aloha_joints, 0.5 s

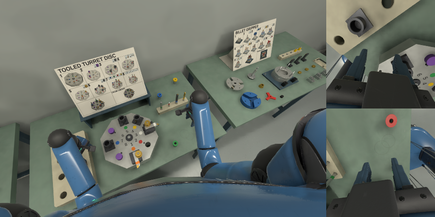R joints 5 2 110 0 -112 71, 437 -244 972, 0 0 -100, -97 -24 0, 46. L joints 22 -6 118 1 -111 37, 368 330 964, 1 0 -100, 86 -52 1, 57. Torso joints 807. Base. Head -11 58. Camera 97 -13 1718, 52 -10 -85, -20 -98 0
[0.384, -0.108, 2.052, 0.010, -1.933, 0.647, 0.60, 0.079, 0.036, 1.924, -0.001, -1.956, 1.245, 0.49, 0.807, 0.000, 0.000, 0.000, -0.199, 1.016]

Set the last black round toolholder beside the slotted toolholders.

[0.631, -0.118, 1.959, 0.001, -1.835, 0.396, 0.60, 0.079, 0.036, 1.924, -0.002, -1.956, 1.245, 0.49, 0.807, 0.000, 0.000, 0.000, -0.197, 1.016]
